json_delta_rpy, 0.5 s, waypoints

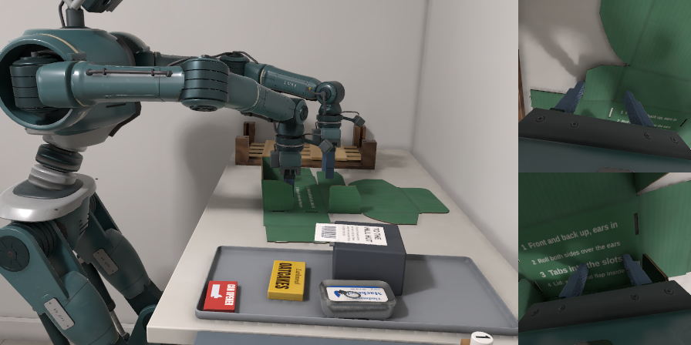R 512 1 15, 0 0 -100, 7 -100 0, 65. L 616 185 34, 2 -6 -100, 7 -100 6, 71. Base. Camera 519 -1150 410, -6 96 -28, 100 7 2

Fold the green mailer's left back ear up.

{"right": {"position": {"x": 0.0, "y": 1.8, "z": -11.0}, "rotation": {"roll": 0.1, "pitch": 0.2, "yaw": 0.8}}, "left": {"position": {"x": 1.8, "y": -11.0, "z": 11.7}, "rotation": {"roll": -0.8, "pitch": 0.1, "yaw": -0.2}, "grip": 0.64}}
